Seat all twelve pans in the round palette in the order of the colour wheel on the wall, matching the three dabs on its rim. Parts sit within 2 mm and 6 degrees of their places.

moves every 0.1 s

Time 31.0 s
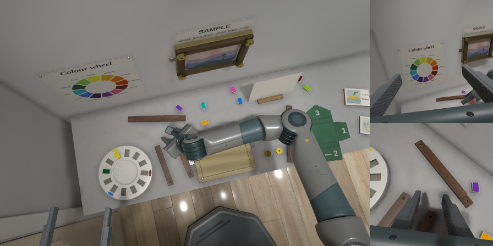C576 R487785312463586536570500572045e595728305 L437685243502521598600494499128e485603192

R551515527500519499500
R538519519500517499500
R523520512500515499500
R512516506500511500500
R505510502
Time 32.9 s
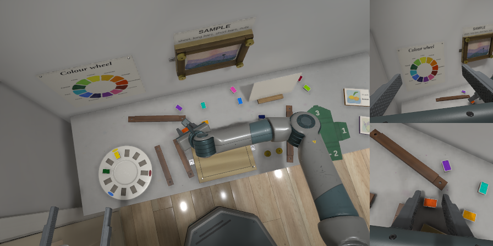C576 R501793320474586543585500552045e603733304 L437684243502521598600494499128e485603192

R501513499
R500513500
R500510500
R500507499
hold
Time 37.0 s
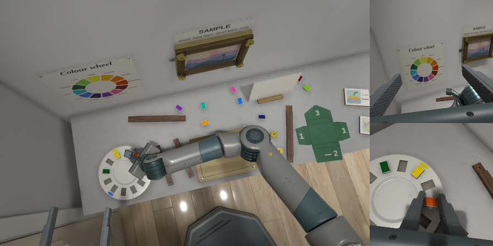C576 R448792291457586527553500585029e560732291 L437685243502521598600494499128e485603192

R502504500
R501506500
R501506500
R501506499
R501505499
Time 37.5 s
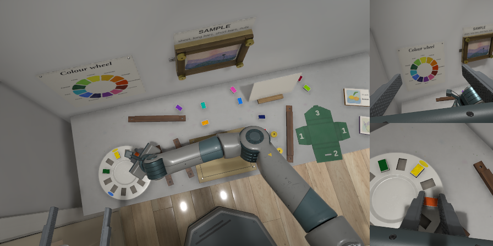C576 R448794291457586527553500585029e560733291 L437685243502521598600494499128e485603192

hold
hold
hold
hold
R501499500500500500510
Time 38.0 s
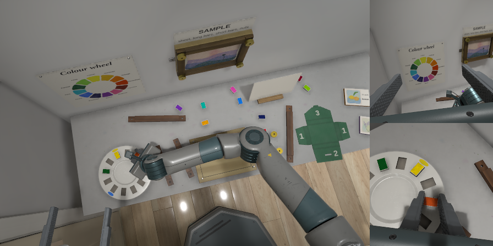C576 R448795291457586527553500585035e560733291 L437684243502521598600494499128e485603192

R501499500500500500507
hold
hold
R501494500500501500500
R502487500
R510479505500503500500
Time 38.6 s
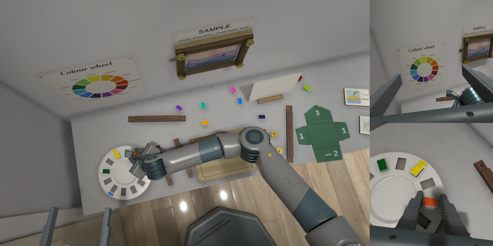C576 R448794291457586527554500584036e560733291 L437685243502521598600494499128e485603192

R523474515501506501500e517486515
R537474526501509501509
R549479535501511501500
R556484539501512502500
R560489541501512501500
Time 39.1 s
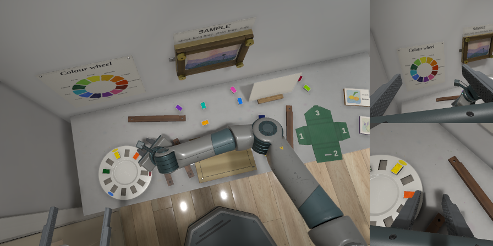C576 R462785301459585533563500578045e572729298 L437684243502521598600494499128e485603192

R561492542501512501500
R561494543501513501500
R561495543501513501500e553497513
R561497543502513501500e553496511
R562497543502513501500e553495509
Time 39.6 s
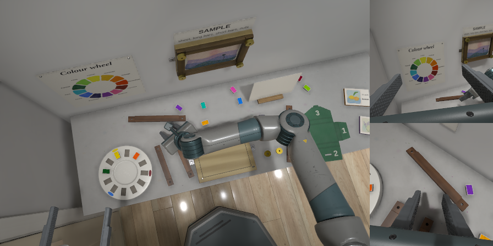C576 R485783318464584541575500566045e593728304 L437684243502521598600494499128e485603192

R562498542502513501500
R562498543502513501500
R561499542502512501500
R561499542502512501500
R561499542501512501500e547493499
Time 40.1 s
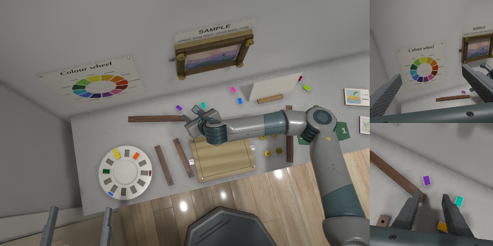C576 R509783334470582548585500552045e614727306 L437684243502521598600494499128e485603192

R561500543501513500500e545492498
R561500543502513500500e543492497
R561502542502513500500e541494495
R561502542502513501500e539494494
R560503541502513501500
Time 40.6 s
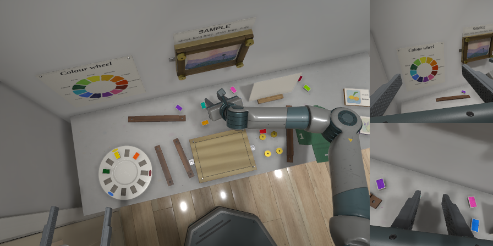C576 R533784352478581554593500537045e632724304 L437684243502521598600494499128e485603192

R560505541502512501500
R556509538502512500500
R549514533502512500500
R536517524502512500500
R522519514502510500500
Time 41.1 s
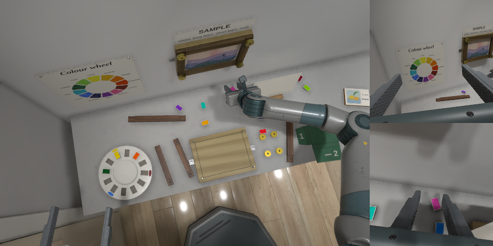C576 R554788366487580559598501521045e644724301 L437684243502521598600495499128e485603192

R511516506502508500500
hold
hold
hold
R500499499
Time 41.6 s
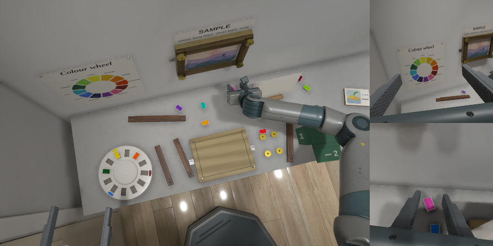C576 R557792368491579561599500514045e643726301 L437684243502521598600495499128e485603193

hold
hold
hold
hold
R498498498
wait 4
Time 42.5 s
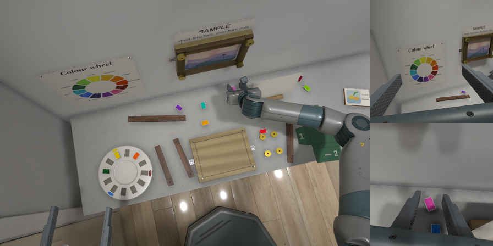C576 R557792368491579561599500514045e643727301 L437684243502521598600495499128e485603193

R499504499
R499509499
R500513499
R500512499e495504500
R500510499e495502501
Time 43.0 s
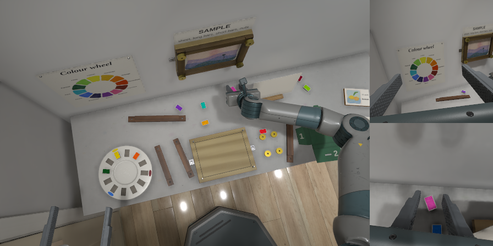C576 R556796368491579561599500514045e642728300 L437684243502521598600495499128e485603193

hold
R500503499
hold
hold
R500499498500500500497
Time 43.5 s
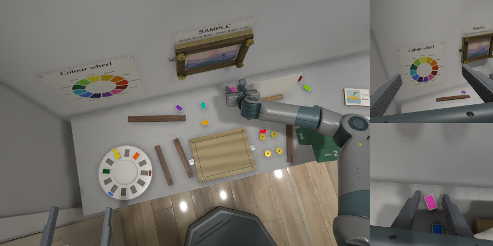C576 R556798368491579561599500514045e642728300 L437684243502521598600494499128e485603192

hold
R500499498500500500497
hold
R500498499500500500497
hold
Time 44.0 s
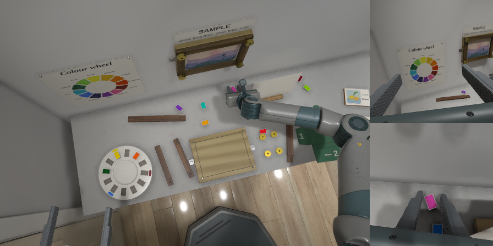C576 R556798368491579561599500514036e642728300 L437684243502521598600495499128e485603192

R500498499500500500497
hold
R500499499500501500497
hold
R499499499500500500497
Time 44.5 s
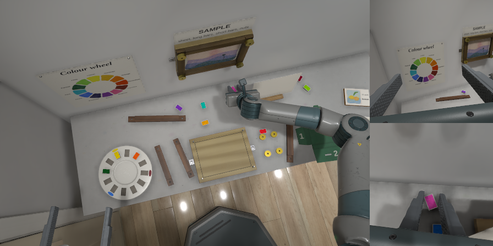C576 R556798368491579561599500513027e642728300 L437684243502521598600495499128e485603192

hold
R500498499501500500497
hold
R500499499500500500497
hold
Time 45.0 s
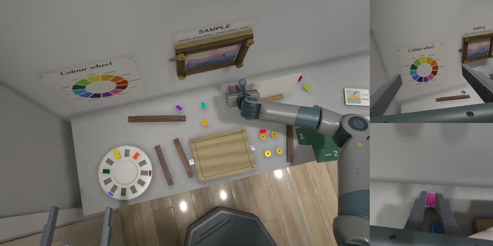C576 R556798368491579561599500514021e642728300 L437684243502521598600495499128e485603193

R500499499500500500497
hold
R500498498500500499497
hold
hold
R499495499
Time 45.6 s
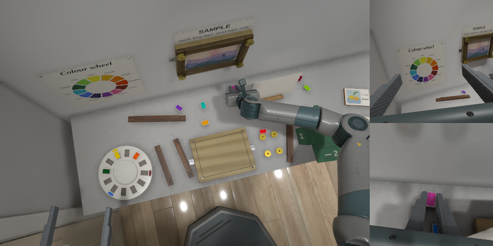C576 R556798368492579561599500514018e641728300 L437684243502521598600495499128e485603192

R500491499
R500487499
R500486499
hold
R499493499
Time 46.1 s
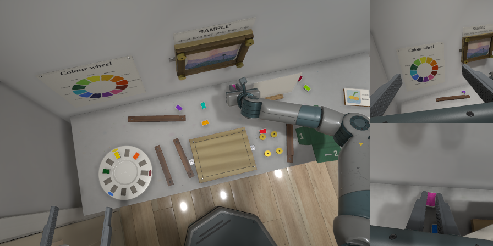C576 R557794368492579561599500514018e642727301 L437684243502521598600495499128e485603192

hold
hold
hold
R499491498
R497483495501499501500
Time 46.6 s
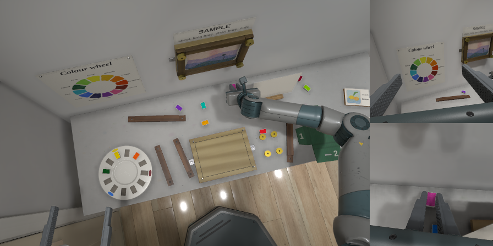C576 R556793368492579561599500514018e642726301 L437684243502521598600495499128e485603192

R487475485501496501500
R475473473500493500500
R463476460500490500500
R455482452500489500500e478498507
R451488448500488500500e474504506
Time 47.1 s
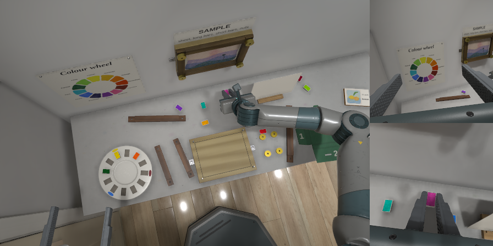C576 R545785356485579560597500524018e640725302 L437684243502521598600495499128e485603192

R449491446500488500500e469505506
R448493445500488500500e466509505
R449494445500489500500e463509505
R449496445500489500500e460510504
R449496445500488500500e458510503
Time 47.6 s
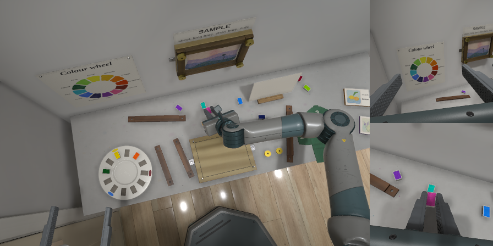C576 R525783335476579557592500539018e627728304 L437684243502521598600494499128e485603193

R448497445500488500500e455511501
R449498444500488500500e453510500
R449498444500488500500
R449498444500488500500
R449498445499488500500
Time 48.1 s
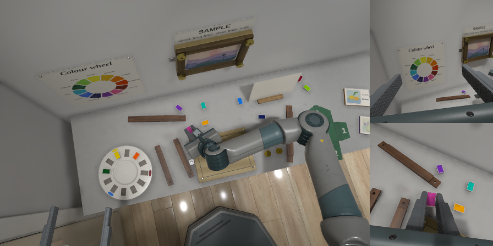C576 R504782314467579552584500554018e609732304 L437684243502521598600494499128e485603192

R449499445499488500500e448509492
R449500445500488500500e447506491
R449500444500488500500
R449501444500488501500
R449501444500488501500
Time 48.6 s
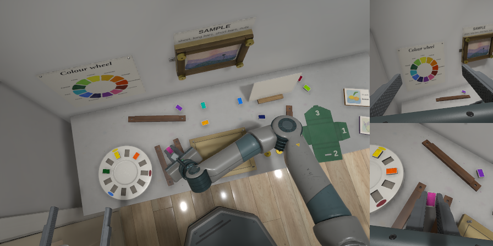C576 R484782292459579546575500566018e588735301 L437684243502521598600494499128e485603192

R449502445500488501500
R450502445500488500500e447505479
R450504445500488500500e449503478
R452507447500488500500e452503477
R457511452500488501500
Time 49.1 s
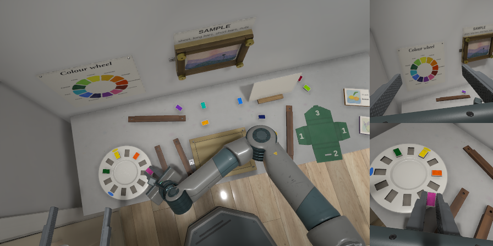C576 R464785271453579539563500577018e568737293 L437685243502521598600494499128e485603192

R464514460500488501500
R476517472500490501500
R487517484500492500500
R495513492
R499507497500497500500
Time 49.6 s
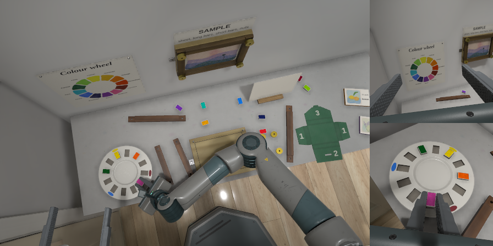C576 R455791262449579534554499584018e560740287 L437685243502521598600494499128e485603192

hold
hold
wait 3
R502499501
R503499501
hold
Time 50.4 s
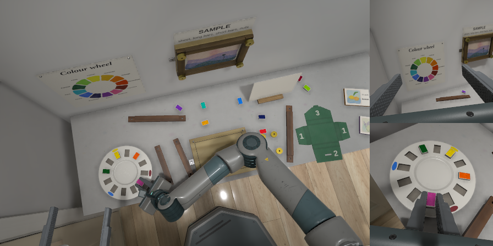C576 R455791262448579533553500585018e561740287 L437685243502521598600494499128e485603192

hold
hold
hold
R501501499
R501504499500499500500
R501506499
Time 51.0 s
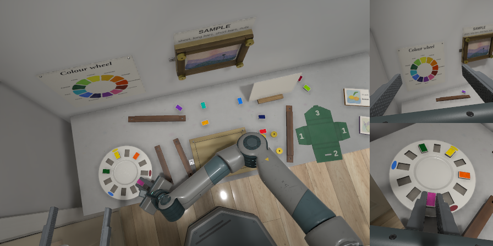C576 R456792262448579533553500585018e561741287 L437685243502521598600494499128e485603192

R501507500
R501506500
R501505500
R501503499
hold
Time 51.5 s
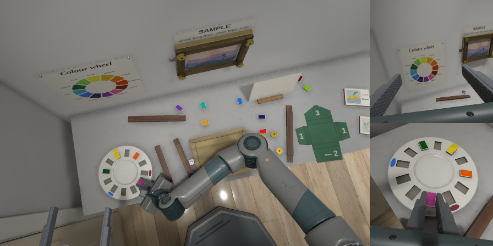C576 R456795262448579532553500585018e562742287 L437685243502521598600494499128e485603192

hold
hold
R501499500500500500507
hold
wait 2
R501498500
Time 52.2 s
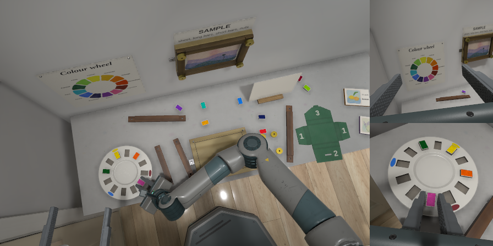C576 R456795262448579532553500585025e562742287 L437685243502521598600494499128e485603192

R502491500
R506483502500501500500
R519476509500505500500
R534473518499508499520e519487517
R549477527499511499500e531489521
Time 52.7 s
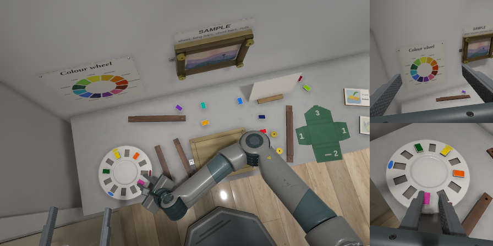C576 R460789265449579534556500583045e564740289 L437685243502521598600494499128e485603192

R559482534499513498500e541491524
R565488536499514498500e548495522
R567491537499514498500e552496521
R568494537498514498500e555496519
R568496537498514498500e557496517
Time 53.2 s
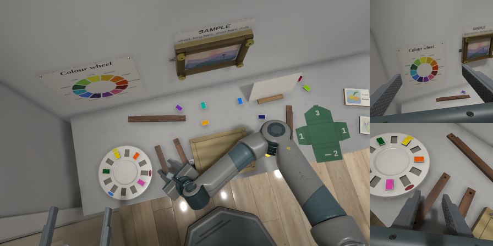C576 R484784278457581541569500572045e582737298 L437684243502521598600494499128e485603192

R568497537498514498500e558495514
R568497537499514498500e559494512
R567497537499514498500e561493510
R568498537499514498500e562492507
R568499537498514498500e563490504
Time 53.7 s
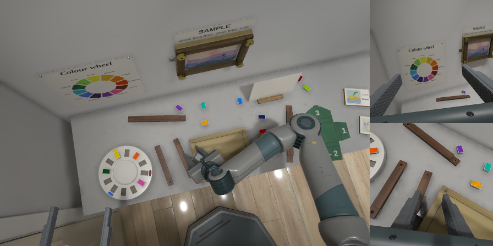C576 R511783293467583546582500558045e606735303 L437684243502521598600494499128e485603192

R568499537498514498500e564489502
R567499537498514499500e564487499
R567500537498514499500e564485496
R567500537498514499500e564484493
R567500537498514499500e563482490
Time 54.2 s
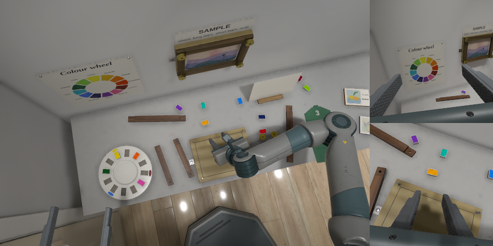C576 R537783308477584549591501541045e632730302 L437684243502521598600494499128e485603192

R568501536498514499500e561481487
R568501536499514499500e559480485
R568502536498514499500
R567503536498513499500
R566504536498513499500
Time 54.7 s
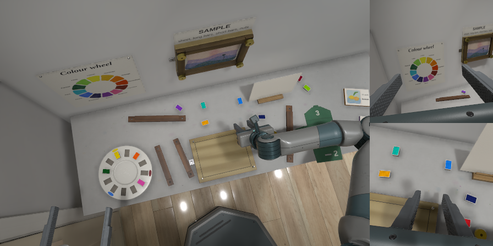C576 R564784323487586549597501524045e656722296 L437684243502521598600494499128e485603193

R565507534498514499500
R559511531498514499500
R549515526498514499500
R533519517499512500500
R519519510499509500500e502501498
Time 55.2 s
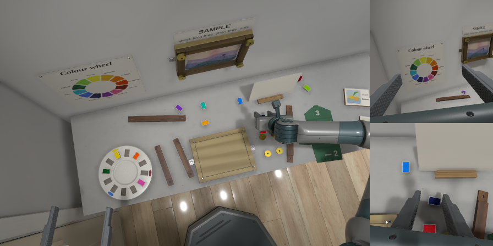C576 R585789335497588548600500506045e670717289 L437684243502521598600495499128e485603193

R509514503500506500500
hold
hold
hold
hold
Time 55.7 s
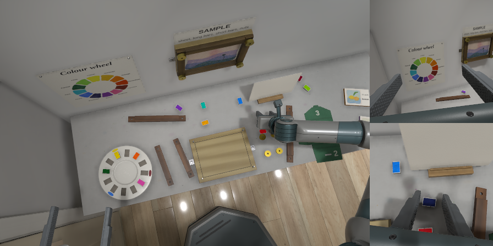C576 R588793336500588548600500500045e670717289 L437684243502521598600495499128e485603193

hold
hold
R499498499
R498498498
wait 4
R499504499
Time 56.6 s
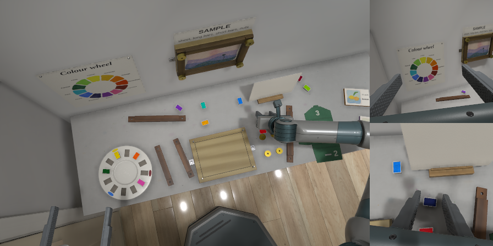C576 R587793336500588548600500500045e670718290 L437684243502521598600495499128e485603193

R499510499500499500500
R499513499
R499512499
R499509499
R500506499
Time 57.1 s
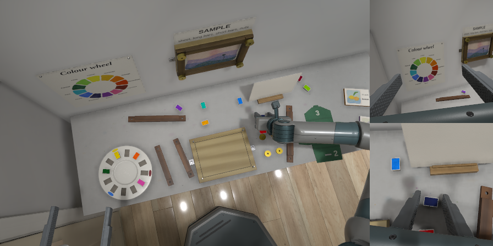C576 R587798336499588548600500501045e669719289 L437684243502521598600495499128e485603193

R500503499
hold
hold
R500499499500500500480
hold
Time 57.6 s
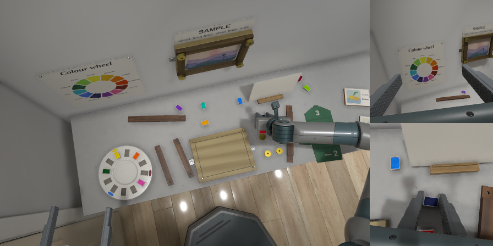C576 R587798336499588548600500501030e669720289 L437684243502521598600495499128e485603193

hold
hold
R500497499
R499490499500499500495
R496481499500497500500
R483472497500493500500
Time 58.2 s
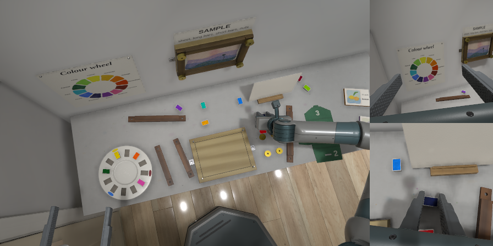C576 R586795336498588547600500503029e670719289 L437684243502521598600495499128e485603193

R467467494500489500500
R449469489500486499500
R437475484500484499500e461507522
R431482479500483500500e454509523
R429487475500482500500e451510522
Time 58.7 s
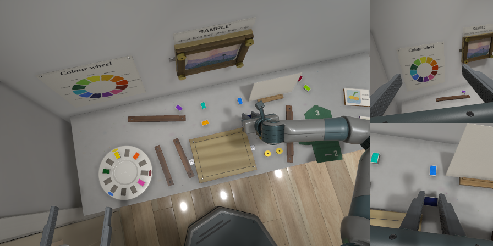C576 R566786331490588546597500522029e659720296 L437685243502521598600494499128e485603193

R428490472500482501500e448511520
R428492470501482501500
R429494469501482500500
R429495468500482500500
R430496466500482500500
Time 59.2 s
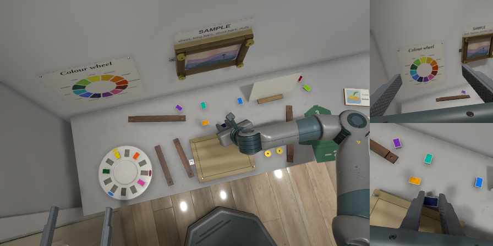C576 R538783320479588542589500545029e638725303 L437684243502521598600495499128e485603193

R430496465500482501500e441509509
R431497464500482501500e440506507
R431497463500482501500e440505505
R432498462500482500500e439505502
R432498461500482501500e439505499
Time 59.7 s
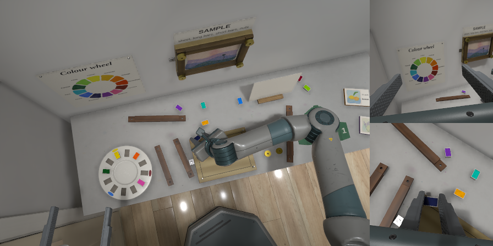C576 R510783306469588536576500566029e615728306 L437684243502521598600494499128e485603193

R433498460500482500500e440504497
R434499460500482501500e441502495
R435498459500482501500e441502492
R435499458500482501500
R436500457500482501500
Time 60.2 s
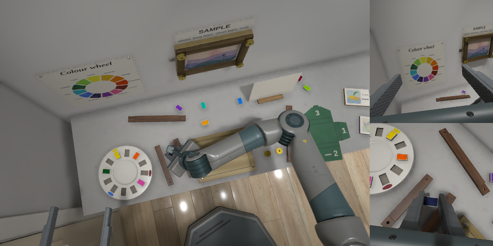C576 R484783291461588527557500582029e591729304 L437684243502521598600494499128e485603192

R436500456500482501500
R437500455500482501500
R438501454500482500500
R439502454500482500500e444497478
R440502453500482501500e444496475
